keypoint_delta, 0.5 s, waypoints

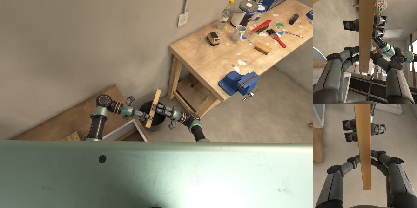R -10 643 275, -93 -32 20, 28 -94 -22, 17, tips 0 -16 144, 12 18 146, -12 18 146. L -37 646 221, 92 32 -20, 28 -93 -23, 17, tips 0 17 145, 12 -17 146, -12 -17 146. Base. Camera 894, 0 91 42, 100 0 0

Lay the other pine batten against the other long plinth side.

R500500500504486497496514503t500534480i500473487m500473487 L500500500503489497496510502t500508500i500492500m500492500 B500500500
